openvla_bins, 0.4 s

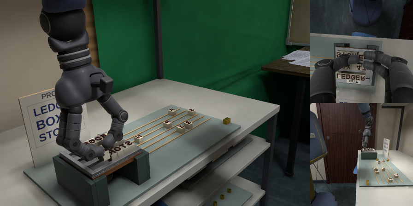R -108 97 602, 21 94 28, -69 35 -64, 9, tips 0 -17 159, 15 14 160, -15 14 160. Base. Camera 421, -5 -93 -37

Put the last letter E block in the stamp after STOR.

128 131 131 128 131 125 0 128 128 128 128 128 128 128 128 128 128 128 128
